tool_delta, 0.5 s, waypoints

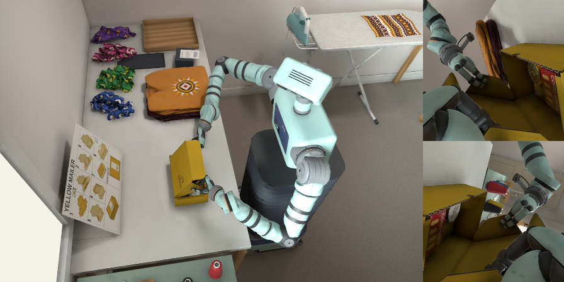R -54 1235 843, -77 50 -39, 38 -13 -92, 0, tips 13 22 104, 17 32 102, 4 32 102. L -25 1234 665, -86 50 12, -6 13 -99, 0, tips 12 -21 103, 17 -33 102, 4 -32 102. Base. Camera 1368, 3 81 59, 100 -4 0

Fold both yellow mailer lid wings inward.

R519500501500486496500t503527490i497485490m501495497 L519499501500486503501t504476492i498513492m500504497 B500500500
